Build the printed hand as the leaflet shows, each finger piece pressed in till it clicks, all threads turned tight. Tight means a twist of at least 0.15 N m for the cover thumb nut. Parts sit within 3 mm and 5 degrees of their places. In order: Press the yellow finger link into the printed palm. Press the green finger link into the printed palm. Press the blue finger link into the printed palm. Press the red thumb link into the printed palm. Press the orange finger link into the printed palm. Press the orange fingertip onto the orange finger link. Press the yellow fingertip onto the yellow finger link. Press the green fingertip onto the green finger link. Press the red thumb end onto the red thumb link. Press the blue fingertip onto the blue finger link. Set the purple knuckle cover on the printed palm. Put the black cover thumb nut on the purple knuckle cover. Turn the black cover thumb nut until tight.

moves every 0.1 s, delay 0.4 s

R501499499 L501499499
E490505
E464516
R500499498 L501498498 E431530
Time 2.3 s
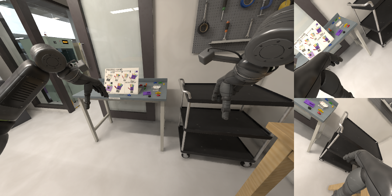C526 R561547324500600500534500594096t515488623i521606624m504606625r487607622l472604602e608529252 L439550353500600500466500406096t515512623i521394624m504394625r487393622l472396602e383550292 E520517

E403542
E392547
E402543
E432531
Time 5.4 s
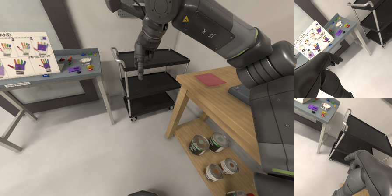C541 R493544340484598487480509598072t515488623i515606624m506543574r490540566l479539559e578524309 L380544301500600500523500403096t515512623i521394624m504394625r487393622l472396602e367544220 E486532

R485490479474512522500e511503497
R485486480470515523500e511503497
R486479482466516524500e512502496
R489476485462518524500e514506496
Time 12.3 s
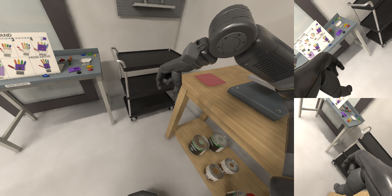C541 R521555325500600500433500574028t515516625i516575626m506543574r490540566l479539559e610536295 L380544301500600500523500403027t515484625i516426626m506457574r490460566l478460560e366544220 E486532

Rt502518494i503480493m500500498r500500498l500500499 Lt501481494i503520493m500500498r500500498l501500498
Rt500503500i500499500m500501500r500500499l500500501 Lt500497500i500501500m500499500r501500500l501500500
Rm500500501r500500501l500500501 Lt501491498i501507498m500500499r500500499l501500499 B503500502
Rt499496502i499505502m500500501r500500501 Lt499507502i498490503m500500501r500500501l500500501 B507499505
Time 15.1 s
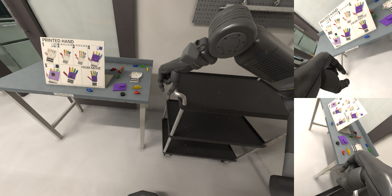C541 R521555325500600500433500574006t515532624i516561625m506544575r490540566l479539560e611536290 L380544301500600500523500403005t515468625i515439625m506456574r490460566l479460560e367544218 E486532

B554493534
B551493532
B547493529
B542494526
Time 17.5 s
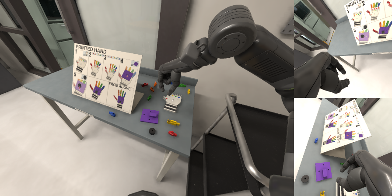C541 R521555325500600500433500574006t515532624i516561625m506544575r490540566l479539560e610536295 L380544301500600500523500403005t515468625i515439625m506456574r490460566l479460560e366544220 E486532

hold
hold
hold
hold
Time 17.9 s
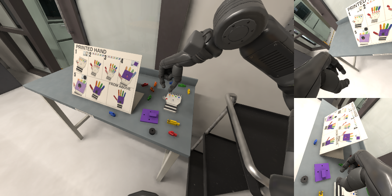C541 R521550325500600501433500574006t515532624i516561625m506544575r490540566l479539560e609534296 L380539301500600500523500403005t515468625i515439625m506456574r490460566l479460560e367542222 E486532

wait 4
L501499499501500500500
hold
hold
hold
R501500500 L501500500
R501501500e501497498 Le500497496
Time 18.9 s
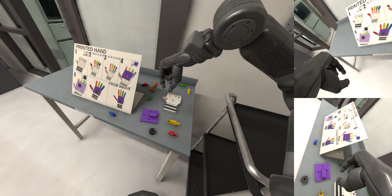C541 R521550325500600501433500574006t515532624i516561625m506544575r490540566l479539560e609534296 L380539301500600500523500403005t515468625i515439625m506456574r490460566l479460560e367543222 E486532

Re503493496 L501500499e500492492
Re503490494 Le500489489
R501500498e503489494 Le500487489
R501500499e503490495 L500499499e500488490
Re503490495 L501498500e500488491
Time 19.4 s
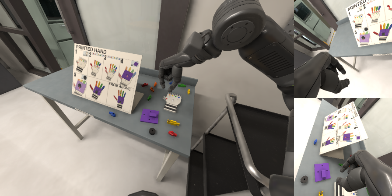C541 R521552325500600501433500574006t515532624i516561625m506544575r490540566l479539560e609534295 L380540301500600500523500403005t515468625i515439625m506456574r490460566l479460560e367543221 E486532

R501499500e503492497 Le501491493
L501498499
R501499499
hold
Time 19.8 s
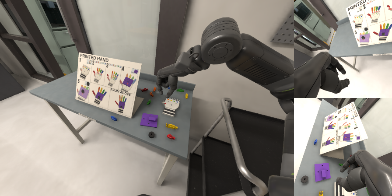C539 R520559329500600501432500574006t515532624i516561625m506544575r490540566l479539560e609537298 L379547305500600501523500403005t515468625i515439625m506456574r490460566l479460560e366545221 E486532

hold
L501498499
hold
R504500498501495500500 L508495501500502500500
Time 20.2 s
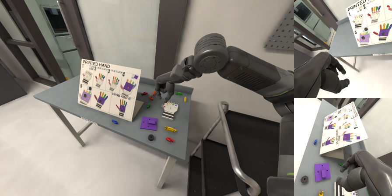C538 R519563332500600501432500574006t515532624i516561625m506544575r490540566l479539560e609540299 L378552308500600500524500403005t515468625i515439625m506456574r490460566l479460560e365547222 E486532

R507504498501489499500 L517493504500505500500
R511515497502477498500 L532499509500512500500
R512525497504466498500 L545509513500518500500
R513530497505460498500 L552516515500523500500
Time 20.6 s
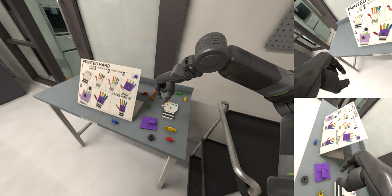C538 R519563332500600501432500573006t515532624i516561625m506544575r490540566l479539560e609540299 L379552307500600500523500403005t515468625i515439625m506456574r490460566l479460560e366547221 E486532

R512528497505458498500 L553517515500526500500
R511526497506458499500e506514495 L552518515500528500500e505503522
R510525497506458500500e501512499 L551518515500530500500
R511525497506457501500e500513501 L552518515500531500500
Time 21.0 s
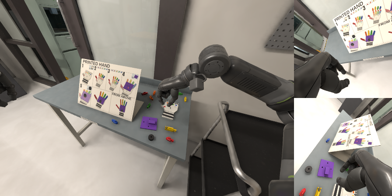C538 R523571331502600505409500542006t515532624i516561625m506544575r490540566l479539560e614546296 L393553312500600500503500400005t515468625i515439625m506456574r490460566l479460560e366547227 E486532

R511525497505458502500e497513504 L552517515501531500500
R512526498505458502500 L552518515500531499500
R511525498505458503500 L551517514500531499500
R512528497505458503500 L551518514500531500500
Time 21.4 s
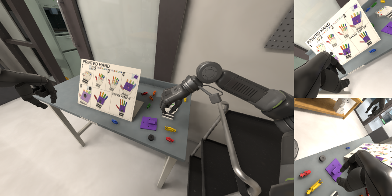C538 R527583330497599513402500482006t515532624i516561625m506544575r490540566l479539560e616553294 L415562319500600500461500408005t515468625i515439625m506456574r490460566l479460560e368549237 E486532

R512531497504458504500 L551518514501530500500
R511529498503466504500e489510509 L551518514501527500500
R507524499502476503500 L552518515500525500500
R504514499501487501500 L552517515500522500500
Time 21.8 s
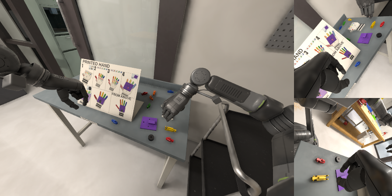C538 R532594329484598515431499428006t515532624i516561625m506544575r490540566l479539560e614559296 L437570325500600500424500435005t515468625i515439625m506456574r490460566l479460560e375552253 E486532

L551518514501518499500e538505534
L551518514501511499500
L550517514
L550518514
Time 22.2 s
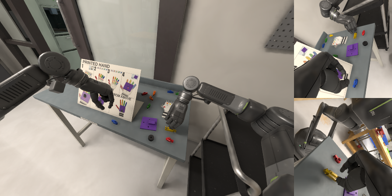C538 R535606328474596509468500405006t515532624i516561625m506544575r490540566l479539560e610564299 L459578332499600499405499469005t515468625i515439625m506456574r490460566l479460560e388557270 E486532

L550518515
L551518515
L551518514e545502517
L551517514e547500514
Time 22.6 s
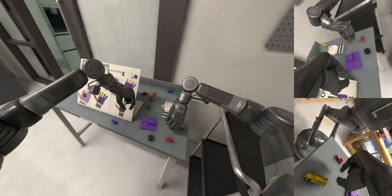C538 R535606328474596508470500405006t515532624i516561625m506544575r490540566l479539560e609564300 L482586338500600500402500483005t515468625i515439625m506456574r490460566l479460560e404559283 E486532

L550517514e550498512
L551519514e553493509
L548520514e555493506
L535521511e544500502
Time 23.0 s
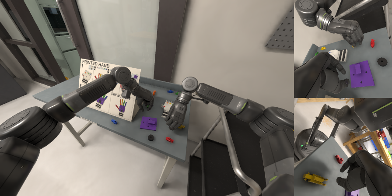C538 R535606328474596508469500405006t515532624i516561625m506544575r490540566l479539560e609564300 L503594345500600499402500482005t515468625i515439625m506456574r490460566l479460560e422561291 E486532

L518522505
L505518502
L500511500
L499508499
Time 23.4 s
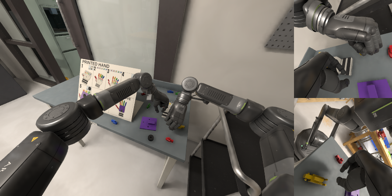C538 R535606328474596508469500405006t515532624i516561625m506544575r490540566l479539560e609564300 L525603351500600500402500482005t515468625i515439625m506456574r490460566l479460560e444559295 E486532

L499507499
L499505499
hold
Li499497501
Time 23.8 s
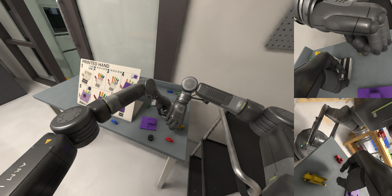C538 R535606328474596508469500405006t515532624i516561625m506544575r490540566l479539560e609564300 L528610353500600500402500482005t515468625i515439625m506456574r490460566l479460560e451562294 E486532

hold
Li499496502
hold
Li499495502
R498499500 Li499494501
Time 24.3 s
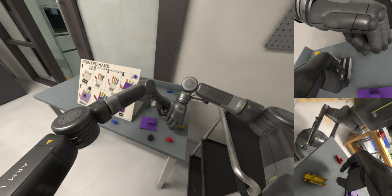C538 R535606328474596508469500405006t515532624i516561625m506544575r490540566l479539560e609564300 L528611353501600501402501482004t515468625i516441625m506456574r490460566l479460560e451563295 E486532

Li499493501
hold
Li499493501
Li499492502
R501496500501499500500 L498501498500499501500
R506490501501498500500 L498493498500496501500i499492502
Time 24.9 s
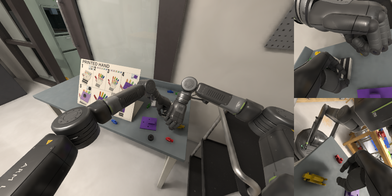C538 R535606329474596508469500405006t515532624i516561625m506544575r490540566l479539560e608564300 L528611353501600501402501482004t515468625i516440625m506456574r490460566l479460560e451563295 E486532

R514488504500494500500 L500485498500489501500
R526493509500488500500 L504482496500476501500i499499500
R532501511500484500500 L505487494500469500500i500504499e486476501
R526506508500487499500 L503500495500476499500i500505499e492484500
R516508505500492499500 L501510497500485499500
R506506502 L500513498
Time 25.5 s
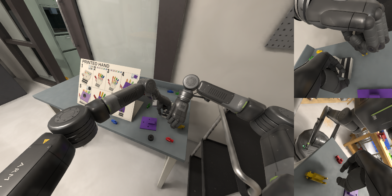C538 R538604329473596507473500404006t515532624i516561625m506544575r490540566l479539560e609563300 L528608353500600500403500475008t515468625i515433627m506456574r490460566l479460560e448561294 E486532

L499509499500498500500i500501500
L499506499
L500505498
hold
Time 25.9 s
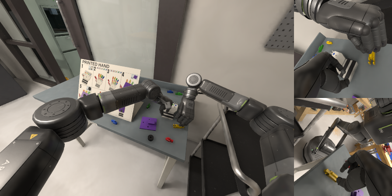C538 R548606333472596503491500400006t515532624i516561625m506544575r490540566l479539560e608564300 L529608352500600501417500444006t515468625i515438626m506456574r490460566l479460560e444555295 E486532

hold
R501502501 Li500499500
R501504501
R500506500
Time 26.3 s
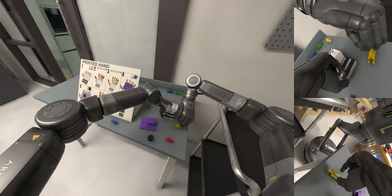C538 R549607334473596502491500400006t515532624i516561625m506544575r490540566l479539560e608564300 L529611352500600501418501442005t515468625i515439626m506456574r490460566l479460560e444557295 E486532

R499507499
R499506499 Li500498500
R499505499
hold
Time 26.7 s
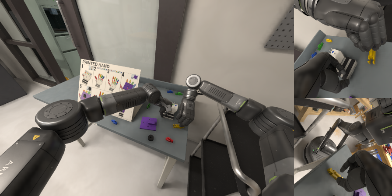C538 R549608334472596502491500400006t515532624i516561625m506544575r490540566l479539560e608564300 L530611352501600501418501442005t515468625i516439625m506456574r490460566l479460560e444557295 E486532

hold
Li499497501
hold
Rt500504500i500498500
